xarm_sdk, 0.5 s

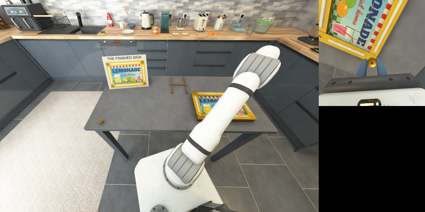R 371 -597 106, 0 0 -100, 98 20 0, 26. Base. Head -18 50. Camera -3 126 595, 61 -20 -77, -31 -95 0
arm.set_servo_cartesian([371.4, -597.1, 106.2, 179.9, -0.3, 101.5])
arm.set_gripper_position(202)
base.move(0.0, 0.0, 0.0)
head.move(-17.8, 50.1)

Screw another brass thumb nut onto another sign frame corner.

arm.set_servo_cartesian([368.7, -604.0, 95.7, 180.1, -0.1, 101.8])
arm.set_gripper_position(3)
